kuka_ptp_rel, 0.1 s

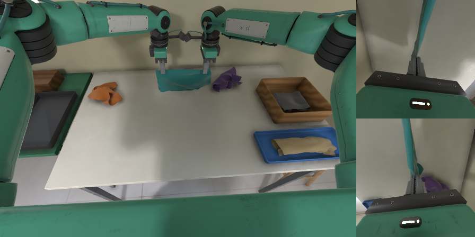R joints 101 25 -107 71 -77 82 -47, 719 -158 153, 0 1 -100, 100 1 0, 3. L joints 105 9 -116 62 115 -76 -42, 723 36 156, 0 -1 -100, -100 -1 0, 2. Torso joints 570. Head -3 53. Camera 131 -4 572, 60 -3 -80, -5 -100 0

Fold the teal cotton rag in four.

R: PTP_REL {A1 -0.08, A2 0.38, A3 -0.11, A4 0.95, A5 -0.21, A6 -0.33, A7 0.55}
R: GRIP(2.8)
L: PTP_REL {A1 -0.03, A2 0.38, A3 -0.11, A4 1.07, A5 -0.26, A6 0.47, A7 0.61}
L: GRIP(3.1)
